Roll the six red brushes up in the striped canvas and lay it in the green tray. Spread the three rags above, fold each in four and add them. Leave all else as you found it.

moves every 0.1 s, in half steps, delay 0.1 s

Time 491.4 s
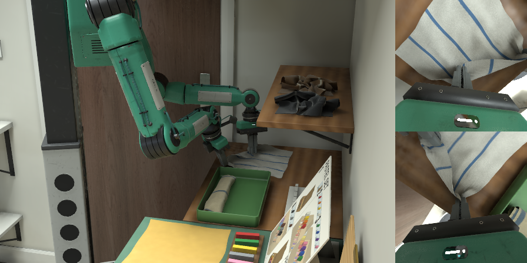C520 R522701702534592519549500413002e470640604 L550703728506598482405501470003e454640746

R516462491502492496500 L502468503495486499500
R517462490501494495500 L502468503494486497500
R517464490501494495500 L504470502494486497500
R520466491502494496500 L506470503494486497500
R526468490500494496500 L511472503495484496500
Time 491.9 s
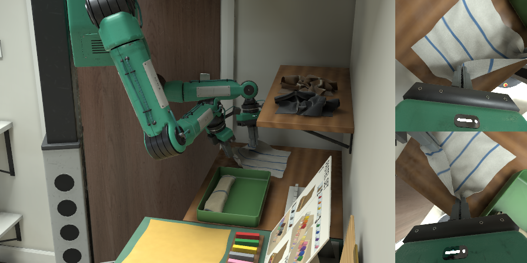C520 R526692699536590523554500416002e473637599 L551695729511597478409501459003e452641745

R530472488496492493500 L515472503493482492500
R530476488493492492500 L519476501491478489500
R532478487493494492500 L522478501490478490500
R533480486493496492500 L522480501491478489500
R535484485492494493500 L525480500490476487500
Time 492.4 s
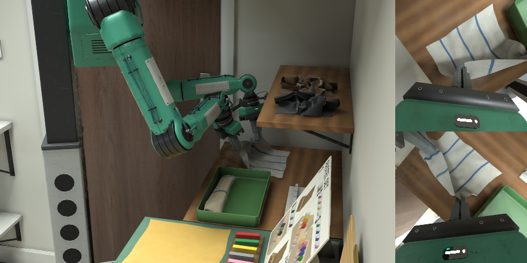C520 R535685696540589522559493420002e479634597 L556689729522594474418503443002e451641742

R538486485492494493500 L527486499490476487500
R539492487492494491500e529484498 L530490499490478487500
R539498487493496488500 L530494499490480487500
R539502487493498488500 L530498497491482489500
R537506488494498490500 L532504496493482488500
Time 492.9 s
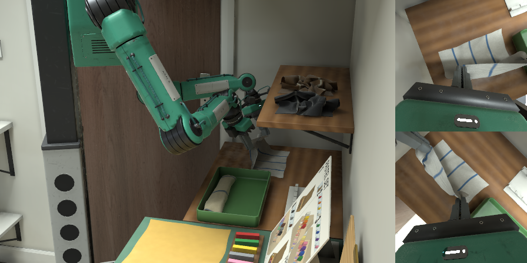C520 R545684692546587518562483423002e485631597 L564687729538588472432506427002e451641737

R537510488496498489500 L534506495493482488500
R535512489495500487500 L531508494493484488500
R529510490496500489500 L525506495494486490500
R519506494496498493500 L515504498496490493500
R509502495 L506500499498494497500
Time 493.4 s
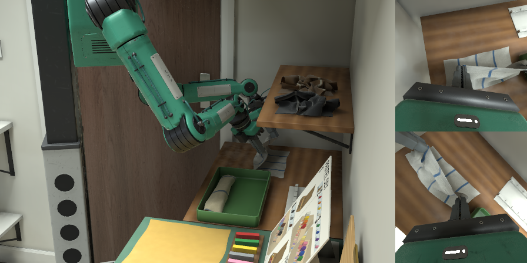C520 R555687690554583514560474425002e487630598 L572689727550582473443507418002e452641733

R502498499499500498500 L502498499
hold
hold
R497498499
hold
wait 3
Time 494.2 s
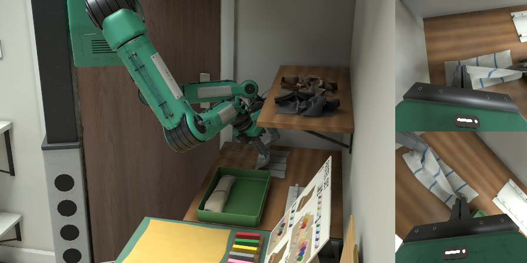C520 R556687689555583514560473425002e487630598 L573689727551582473445508417002e452641733

hold
R502502499 L498502501
R506506499499500498500 L501506502
R510512497 L503512501e511496496
R513516495497500499500 L504516500497500499500
R515516494496502498500 L504518500
R516516496496502498500 L505516501
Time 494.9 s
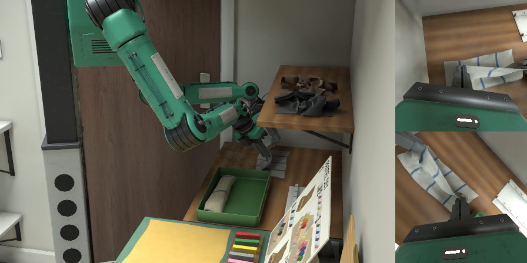C520 R558690689555582513560471425002e487630599 L574692727551581472445507417002e454640733

R514518497 L505516501
R514516497497500499500 L505516501499500498500
R515516494496500498500 L504516500497500499500
R515516494 L504516500
R514516492497500499500 L504516500498498501500
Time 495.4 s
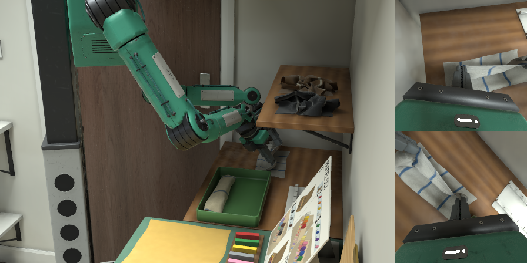C520 R563695688557582510559468426002e488630602 L576697727552581471445506417002e456639734

R517514493 L504516500498498501500
R516514491498500501500 L506514499
R516514491498500501500 L507514500498500501500
R517514493497500499500 L507514500498498501500
R517514493497500499500 L505514501498498501500
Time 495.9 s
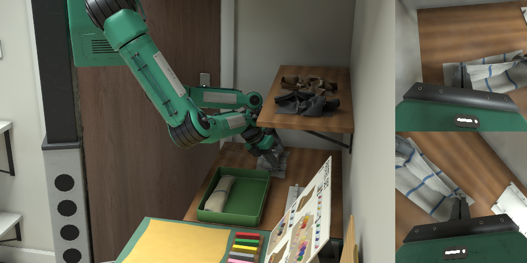C520 R568700686556582509559467426002e490630604 L578702727551581470445504416002e459638735

R512510493 L504510500
R508506493498500501500 L503506501498500501500
hold
hold
hold
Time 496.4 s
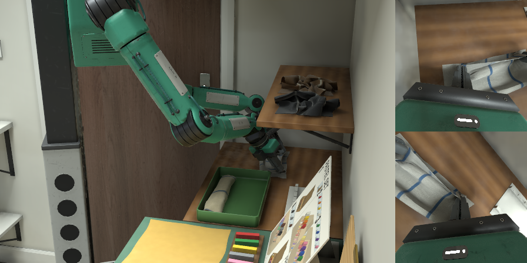C520 R570702685556582508559466427002e491629606 L579704727551581469446502416002e461637735

L498500501
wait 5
R496494500 L494494501503500501500
R491488500501500502500e507496496 L489486504
R488482502e507494492 L482480505503500501500
R486478503502500503500 L478474506504500500500
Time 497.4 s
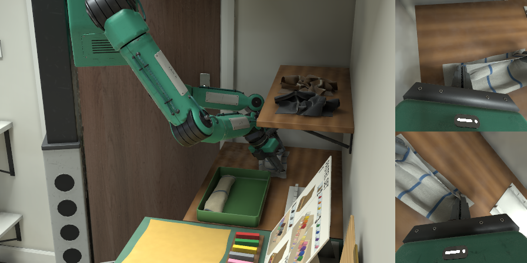C520 R569701685555583508560467427002e492629604 L578703728550581470446502416002e459638735

R482476505502498503500 L476470507505500501500
R481474504502498503500 L476470507
R481476504502500503500 L478472506504500502500
R481476506503500505500 L476474507505502501500
R479476507503498505500 L474474508505502501500
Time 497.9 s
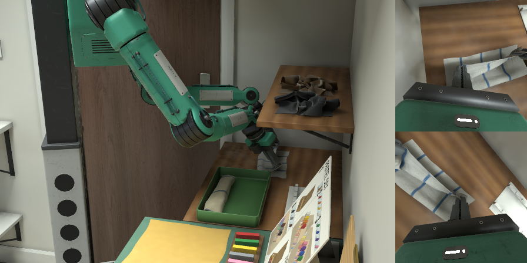C520 R565695686552585510561471427002e491628601 L572696729549583473445505416002e452641734

R476476507501498506500 L473476509505500504500e484506493
R473478506501498506500 L470478508503498505500e486504492
R472478507502498508500 L470478508504500507500e486504496
R472478507502498508500 L470480508506500506500
R469480506502498508500 L471480510506500506500
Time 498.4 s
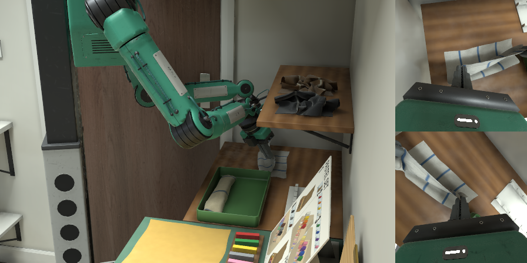C520 R559689688547587513564476427002e491628599 L565690731545586476444506417002e447642733

R469482506502498508500 L469482511504500507500
R467484507501498511500 L467484510504498507500
R466486508501496511500 L465488511506498506500
R464490509503496510500 L465492511507500508500
R463496507502498508500 L464498509505500509500
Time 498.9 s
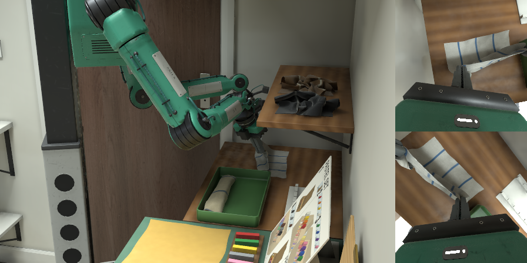C520 R551685690539591515568483429002e490629597 L557686733540589480445506417002e442644733

R463500507502498508500 L464502509506500506500
R464506509502498508500 L465506511505498504500
R464508509503498510500 L463508512506498506500
R464510509503498510500e496502500 L465508511504500507500
R466510508502498508500 L467510510504500507500
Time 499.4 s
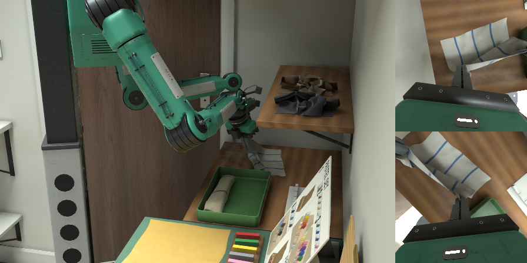C520 R541687692531593518570490430002e487630597 L547687735535592484445506417002e436645734

R472508507501498506500 L471510510
R479506503501498506500 L478506506504500502500
R488502502
hold
L499500503
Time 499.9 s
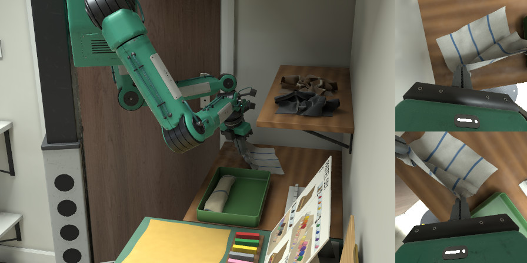C520 R536689694526594520572495431002e486631597 L542689737532594485445506417002e433645734

hold
hold
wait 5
L498500501
R493502500500502500500 L496502500
R487506501 L492506502
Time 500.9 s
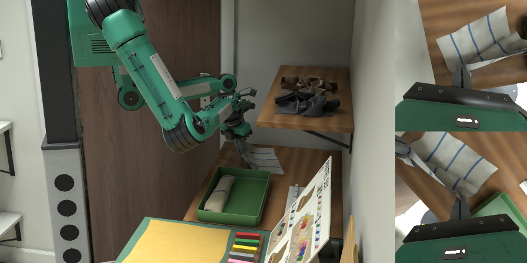C520 R536689694526595520572495430002e486631597 L542689737532594485445506417002e433645735

R479510503501504502500 L489510501501500502500
R472512504502506503500 L486514503
R471514505502506503500 L486516503503500501500
R471514505502504503500 L485516502503498501500
R471516505502504503500 L485516502502498503500e493500492
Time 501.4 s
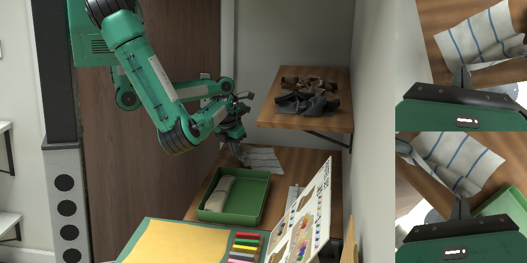C520 R529693695524595520569498427002e482633598 L539693737531594486445506417002e430646735

R472514504502506503500 L485516502e494500494
R472516504502506503500 L486516503501500502500e495500499
R471516505502506503500 L486516503503500501500
R471516505502506503500 L486516503
R472516504502506503500 L486518503501500502500
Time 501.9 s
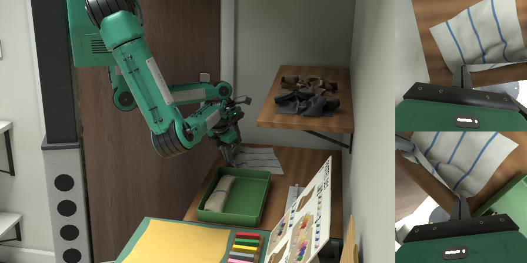C520 R522697696522595520565501424002e477636599 L535698738529595487445506417002e427646734

R474518503502508503500 L488520502500500504500
R475518505502508503500 L488520502
R472520504500508504500 L489520504501500502500
R474518503500506504500 L489518504501500502500
R478514501500506504500 L490514503
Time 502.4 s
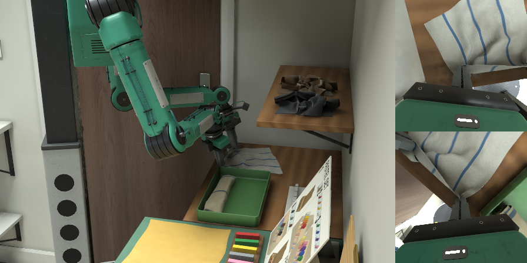C520 R516702698520596520560504420002e472638601 L532703738526596487444504417002e426646735

R484512500 L493512504501498502500
hold
R496502498500502500500
hold
hold
